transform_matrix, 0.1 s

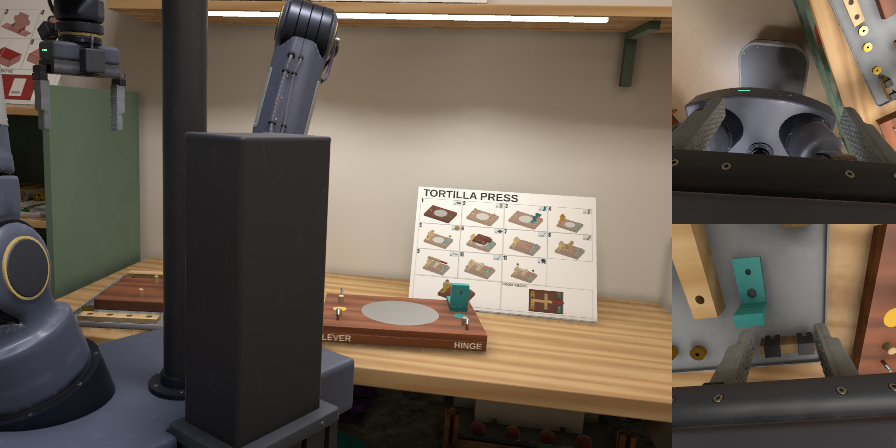R 259 -438 120, 0 0 -100, -78 -62 1, 56. L 304 -53 403, 0 0 -100, 0 -100 0, 110. Base. Camera -648 466 436, 62 -76 -17, -77 -64 4
right matrix: 0.625 -0.781 -0.004 0.259 -0.781 -0.625 -0.004 -0.438 0.001 0.006 -1.000 0.120; gripper: 0.056
left matrix: 1.000 0.000 -0.002 0.304 0.000 -1.000 0.002 -0.053 -0.002 -0.002 -1.000 0.403; gripper: 0.110
base: 0.000 0.000 0.000

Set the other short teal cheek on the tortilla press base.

right matrix: 0.625 -0.780 0.004 0.288 -0.780 -0.625 0.000 -0.415 0.002 -0.003 -1.000 0.112
left matrix: 1.000 0.000 -0.001 0.305 0.000 -1.000 0.002 -0.053 -0.001 -0.002 -1.000 0.403
